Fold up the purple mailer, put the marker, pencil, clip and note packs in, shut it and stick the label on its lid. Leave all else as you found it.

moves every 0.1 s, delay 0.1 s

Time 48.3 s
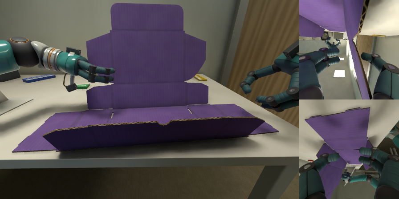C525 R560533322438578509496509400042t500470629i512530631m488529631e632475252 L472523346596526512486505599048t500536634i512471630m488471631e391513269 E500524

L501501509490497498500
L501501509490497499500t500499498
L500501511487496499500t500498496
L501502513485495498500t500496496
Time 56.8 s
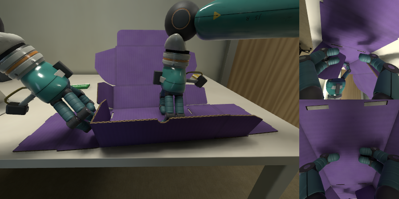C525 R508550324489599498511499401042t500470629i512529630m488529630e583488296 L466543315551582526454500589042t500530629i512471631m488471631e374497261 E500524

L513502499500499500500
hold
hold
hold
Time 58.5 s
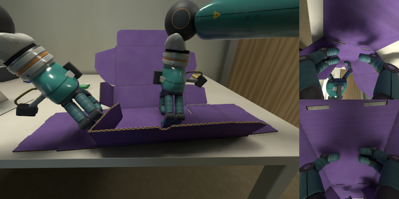C525 R508550324489599498511499401042t500470629i512529631m488529630e583488296 L470543315551582527453500588042t500530629i512471631m488471631e375499262 E500524

L491502503500515499500
L491502503500515499500
L491502502500515499500m500501500
L492501503500515499500
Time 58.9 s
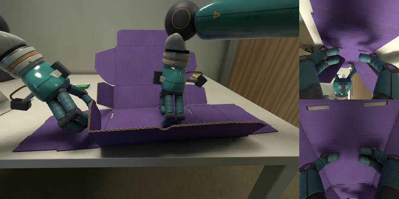C525 R508550324489599498511499401042t500470629i512530631m488529630e583488296 L464543316556581517471500596042t500530629i512471631m488470631e373495260 E500524

L487500501501512497500
L477499496501506493500
L469498492501501491500
L468497492501500491500
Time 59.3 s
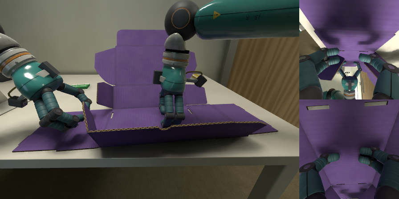C525 R508550324489599498511499401042t500470629i512530631m488529630e583488296 L459543316562578506490500599042t500530629i512471631m488471631e370494257 E500524

L476498494501500493500
L489500498
hold
Ri500509507
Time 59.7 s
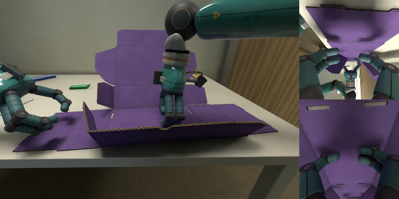C525 R508550324489599498511499401042t500470629i512530631m488529630e583488296 L447541312570571508490500599042t500530629i512471631m488471631e365491247 E500524

L500501501
Lt500506511i500509505m500505505
Lt500511510m500497505
Lt500519508i500509504m500497505
Lt500527504i500509504m500485504
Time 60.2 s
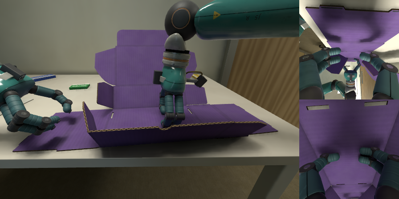C525 R508550324489599498511499401042t500470629i512530630m488529630e583488296 L447541312570571508490500599043t500533635i512474634m488473633e365491247 E500524

Lt500526502i500510503m500479502
Lt500523500i500507503m500479501
Lt500521498i500502504m500483501
Lt500519497i500498504m500488501
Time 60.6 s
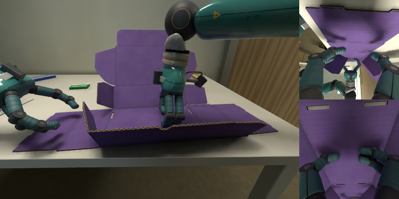C525 R508550324489599498511499401042t500470629i512530630m488529630e583488296 L447541312570571508490500599078t500565641i512486639m488453638e365491247 E500524

Li500496505m500491502
Li500495504m500492501
Lt500503499i500495504m500492501
Lt500503499m500492500
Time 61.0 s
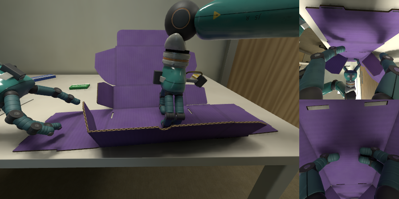C525 R508550324489599498511499401042t500470629i512530630m488529630e583488296 L447541312570571508490500599106t500584638i512482644m488440640e365491247 E500524

Lt500504499m500492500
Lm500492500
Lt500504499m500493500
Lt500504498m500493500
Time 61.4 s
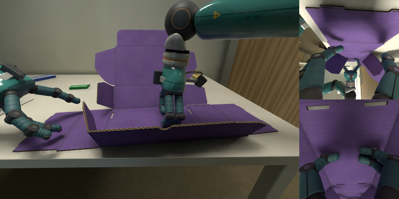C525 R508550324489599498511499401042t500470629i512530630m488529630e583488296 L447541312570571508490500599115t500587637i512478647m488431640e365491247 E500524

Lt500505497m500493499
Lt500506497m500493499
Lt500505497m500493499
Lt500504497m500493499
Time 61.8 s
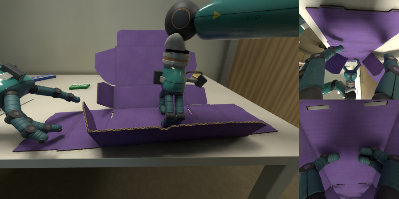C525 R508550324489599498511499401042t500470629i512530630m488529630e583488296 L447541312570571508490500599126t500594634i512478647m488421640e365491247 E500524

Lm500493498
Lt500500499m500492497
Lm500492496
Ri500508506 Lm500492496
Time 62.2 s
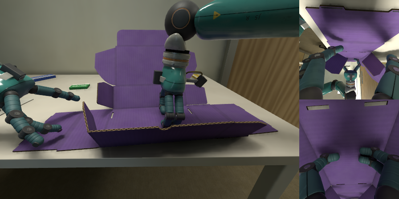C525 R508550324489599498511499401042t500470629i512530630m488529630e583488296 L447541312570571508490500599126t500597632i512478647m488413638e365491247 E500524

Lm500493496
Lm500493496
Ri500508507 Lm500494496
Lm500494496
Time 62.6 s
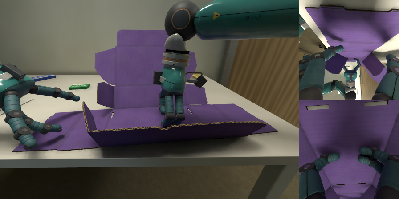C525 R508550324489599498511499401042t500470629i512530630m488529630e583488296 L447541312570571508490500599126t500596632i512478647m488402632e365491247 E500524

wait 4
Ri500508508
hold
hold
Ri500508508
hold
hold
L493505495497502499500
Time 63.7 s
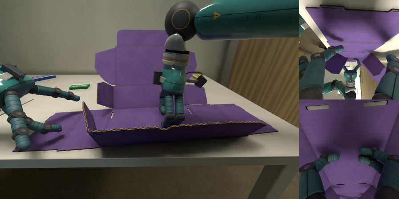C525 R508550324489599498511499401042t500470629i512530630m488529630e583488296 L447541312570571508490500599126t500596632i512478647m488396628e365491247 E500524

L489509490494502499500
L499508492494497500500
L514505496495492500500e500497502
L521504498496490500500
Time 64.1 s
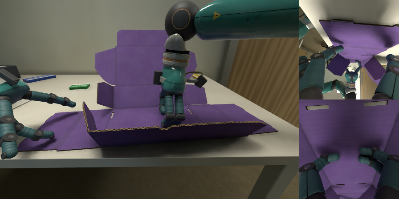C525 R508550324489599498511499401042t500470629i512530630m488529630e583488296 L445543309571570503490505599126t500596632i512478647m488396628e364491246 E500524

L522503499496489501500
L525502500497491501500
L528502503498492500500
Ri500508508 L529502504498493500500
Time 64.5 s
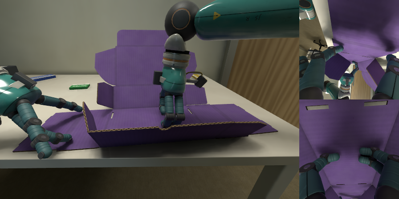C525 R508550324489599498511499401042t500470629i512529630m488529630e583488296 L456545308569572510474511596126t500596632i512478647m488396628e365491249 E500524

L527502506497494500500
L517502514497498500500
Ri500509508 L507501523497502499500
Ri500509509 L503500526498504498500
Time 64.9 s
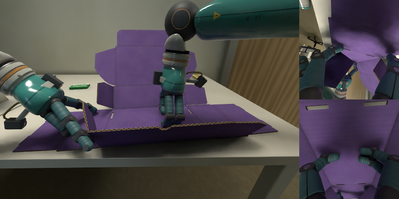C525 R508550324489599498511499401042t500470629i512529630m488529630e583488296 L466546312568572513467515593126t500596632i512478647m488396628e370496256 E500524

L504500526498505498500i500501499m500499498
L507501519498508498500
L510502510499511498500i500501499m500499499
L512502506500513498500m500498498
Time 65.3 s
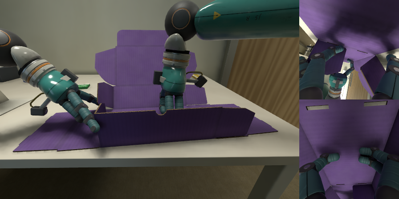C525 R508550324489599498511499401042t500470629i512529631m488529630e583488296 L468546321571570504477519595126t500596632i512479646m488394626e377500264 E500524

L512501504500512498500i500499501
L509499502503507499500m500501500
L505497500507502501500t500498502i500498502
L504494499510500502500t500493505i500498502m500501501
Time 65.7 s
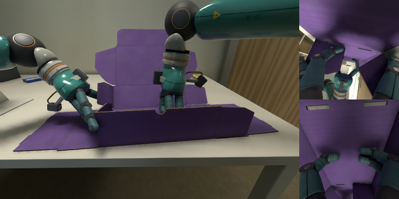C525 R508550324489599498511499401042t500470629i512529631m488529630e583488296 L472546322573568493493518598126t500597631i512479646m488392624e383503269 E500524

Ri500510508 L505494500512499502500t500489507m500499499
Lt500488507i500499500
L503500500504500501500i500501499m500501502
Lt500495502i500503497
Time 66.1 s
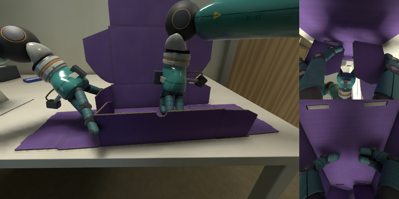C525 R508550324489599498511499401042t500470629i512529631m488529630e583488296 L473544322572570501493505600126t500590636i512477648m488391622e380501267 E500524

L503501500
Lt500511493i500500499m500510509
Ri500510507 Lt500512493i500499501m500513512
L502502501t500509495m500517514
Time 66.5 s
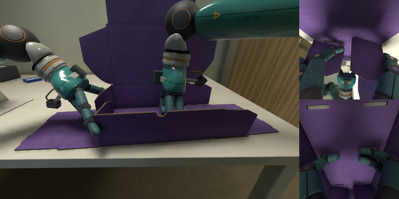C525 R508550324489599498511499401042t500470629i512529631m488529630e583488296 L473544322571570502493504600126t500589636i512480645m488393625e380501267 E500524

Ri500511507 L502506502t500501499i500498502m500517514
L502511502t500493505m500519514
L501514502t500487509
L501514502t500483511m500512509
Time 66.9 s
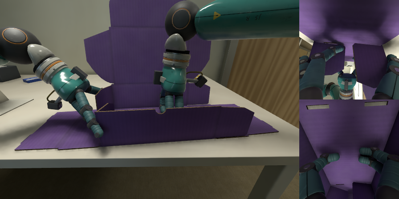C525 R508550324489599498511499401042t500470629i512529630m488529630e583488296 L473545322571570501494504600126t500596632i512478647m488399630e381502267 E500524

L501515502t500482511i500500499m500509507
Lt500486507i500501499m500506505
hold
hold
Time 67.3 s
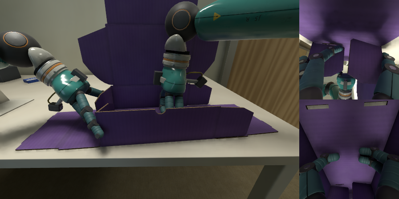C525 R508550324489599498511499401042t500470629i512529630m488529630e583488296 L473545323572569502493504600126t500586639i512476646m488398629e381503267 E500524

L500514500500499502500
Ri500512507 L499514499500498502500
hold
hold
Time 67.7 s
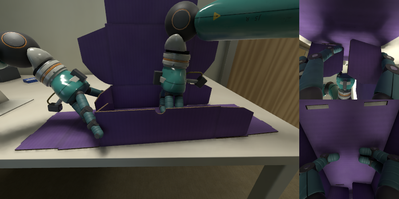C525 R508550324489599498511499401042t500470629i512529630m488529630e583488296 L472545323573569503492504600126t500583640i512475646m488396627e380503266 E500524

Ri500513507
Ri500513508
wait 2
Lt500512493i500507501m500501501
Lt500513492i500510502
Lt500512492m500502502
Lt500505496i500510502m500504503
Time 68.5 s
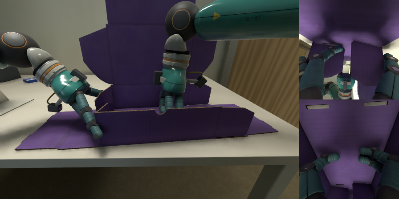C525 R508550324489599498511499401042t500470629i512529630m488529630e583488296 L473545322573569503492504600126t500593634i512478646m488395627e380503266 E500524

Lt500500501i500510502m500505505
Ri500514508 Lt500491507i500510501
L500515503t500483511i500509500
Lt500500499i500500498m500501500
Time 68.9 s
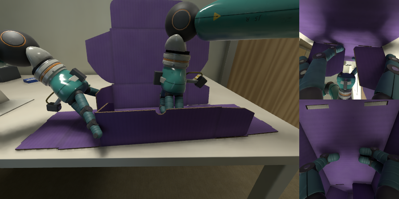C525 R508550324489599498511499401042t500470629i512529630m488529630e583488296 L472545322572569503492504600126t500594634i512479648m488396628e380502266 E500524

Lt500503498i500499497m500498498
Lt500507495i500497497m500498498
Li500500497m500499499
L499513501501498503500t500498501i500503499m500501501
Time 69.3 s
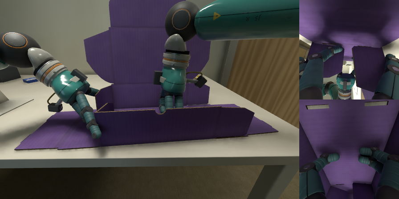C525 R508550324489599498511499401042t500470629i512529630m488529630e583488296 L473546323573569502492505600126t500596633i512476645m488392624e380503266 E500524

Lt500493505i500507502
L498512500t500488507i500510503
R501509499
R501496500 Lt500505497i500504502m500506506
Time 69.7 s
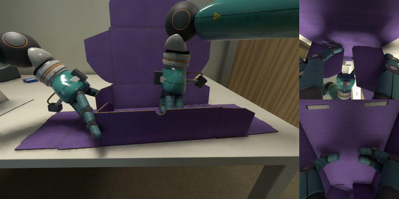C525 R508550324489599498511499401042t500470629i512529630m488529630e583488296 L473545323572569503492504600126t500590636i512477646m488392624e380503267 E500524

R504483500501501502500i500514508 Lt500509495i500505502
R520483502500501507500i500509504 Li500506502m500503503
R538490505499500512500i500493496 Li500508502m500501500
R547498505499500514500i500488493 Lt500502499i500509501m500499499
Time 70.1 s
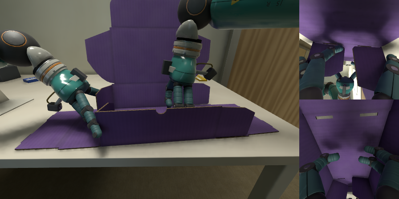C525 R514544324483598498510500400048t500470629i512542638m488529630e589485294 L473545322572569502492505600126t500598632i512477647m488394626e380502266 E500524

R547499506499500514500 Lt500502498i500509500
R546499506498500514500i500494496
R546499505498500514500 Lt500501499i500501498m500502502
R548500503498499513500 Li500501497m500502501
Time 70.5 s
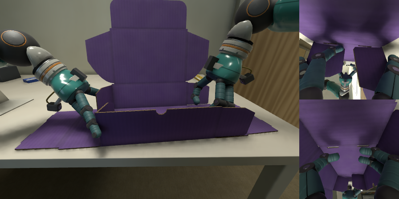C525 R531543326465593497510500400043t500470629i512531631m488529630e610485281 L472545322572569502492505600126t500599630i512478648m488393625e380502266 E500524

R551500501498499512500 Lt500502499i500501497m500501501
R552499500499500511500 Lt500502499i500503498m500501501
R548500495499500510500 Lt500502498i500505500m500501501
R529505478499500506500 Li500508502m500502502
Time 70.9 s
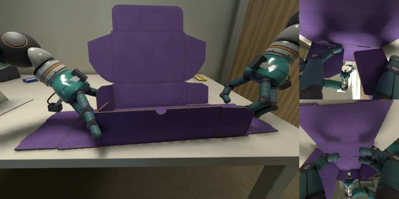C525 R556542326446584495510500400042t500470629i512529630m488529630e623484266 L473546323572569503492505600126t500603628i512476644m488391623e380503266 E500524

R510509460
R501510452 Lt500501499i500503503m500505505
R497509455 Li500504503
R487507475 Li500504503m500502502
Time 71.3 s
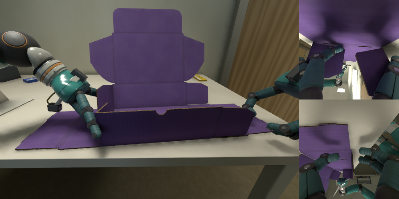C525 R561545309443582495510500400042t500470629i512529630m488529630e632479253 L473545322572569502492505600126t500604626i512478646m488393624e380503266 E500524

R477503498 Li500505503m500500499
R472502508e491512518
R474501511e490511519 Li500505501
R485502520500503501500e490511517
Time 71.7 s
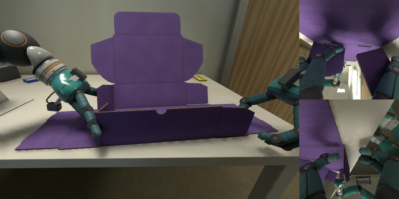C525 R551546306443582494510500400042t500470629i512529630m488529630e631480253 L472545322572569502492505600126t500604626i512478648m488394625e380502266 E500524

R497504530500506501500
R500504532500509500500
R495502530500511500500
R489500526500512500500
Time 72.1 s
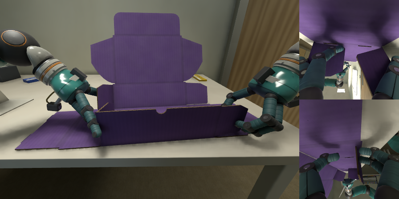C525 R548546318443582500500500400042t500470629i512529630m488529630e627484259 L472545322572569502492505600126t500604626i512479648m488394626e380502266 E500524

R484500522500513500500
R480501516500514500500m500499500
R478501510500514500500
R477501504500512500500
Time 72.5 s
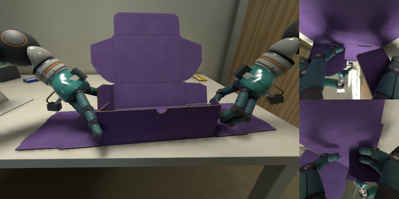C525 R541546326444582511480500402043t500470629i512529630m488530631e624486265 L473545322572569503491505599126t500605626i512479648m488394626e380502266 E500524

R477501499500510500500m500499500
R480501496m500499500
R484501495 Li500500499m500501501
R489502497500501500500 Lt500501499i500498498m500500499
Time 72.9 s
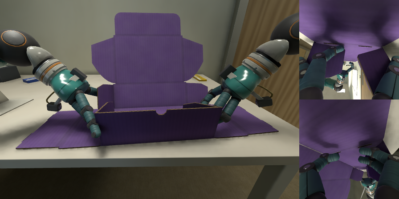C525 R532546325445582518470500405042t500470629i512529630m488528630e621488267 L472545322572569502492505600126t500605626i512480647m488393624e380502266 E500524

R498502499500500500500 Li500497498
R509502504500497500500 Lt500502498i500497499
R519501507500493499500m500502500 Lt500502498i500497501
R520499505500489498500 Lt500502498i500498504
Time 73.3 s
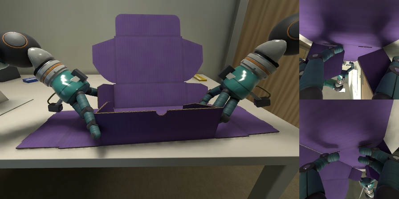C525 R533546326444582515473500404042t500470629i512529630m488528630e621488268 L473546323572569503492505600126t500606624i512478644m488391622e380503266 E500524

R515497502500486498500 Li500503503
R512495500500485498500
R511495500499485499500
R511495500499485499500
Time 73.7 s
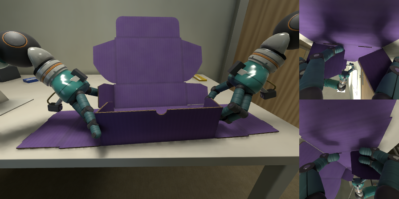C525 R540544326444583504494501400042t500470629i512529630m488529630e621487268 L473545322572569502492505600126t500607623i512479645m488392624e380503266 E500524

R513496500500486498500
R521498505500491499500
R530499510499497501500
R534500512499500502500
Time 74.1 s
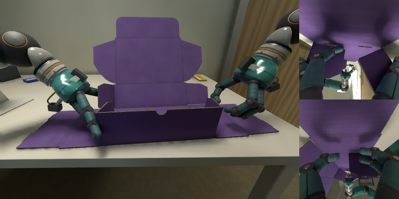C525 R548542327445583495510500401042t500470629i512529630m488529630e621485269 L473545322572569502492505600126t500608623i512479645m488392624e380503266 E500524

R531500514500500502500
R516504523
R499508533
R491510538499500500500
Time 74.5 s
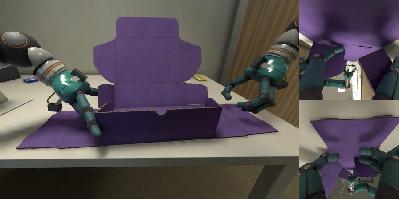C525 R557543335443582494511500401042t500470629i512529630m488529630e621486269 L473545323572569502492505600126t500608623i512479645m488392624e380503267 E500524

R490510538
R491511538
R489509534
R474504513
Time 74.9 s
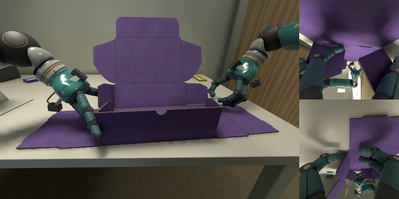C525 R553547351443582493511500401042t500470629i512529630m488529630e607490282 L473545322572569502492505600126t500608623i512479646m488392624e380503266 E500524

R463499489
R477495476
R499492472
R506491472
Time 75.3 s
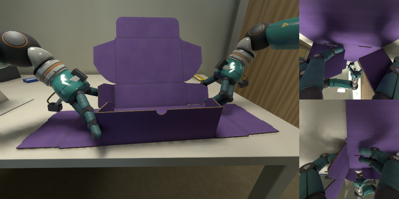C525 R543545346443582494511500401043t500470629i512529630m488529630e605491283 L473545322572569502492505600126t500608622i512479646m488392624e380503266 E500524

R502490472
R495489474t500501500
R492489477500499500500
R494494485501497496500
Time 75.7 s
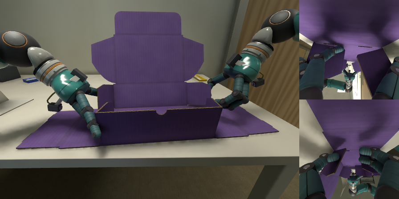C525 R542540333443582494510500401043t500469629i512529630m488529630e615488275 L473545322572569502492505600126t500608622i512479646m488392624e380503266 E500524

R498499492501494491500
R499502495501492489500t500501500
R499502496502491489500
R500502496502491489500t500501500e493490510
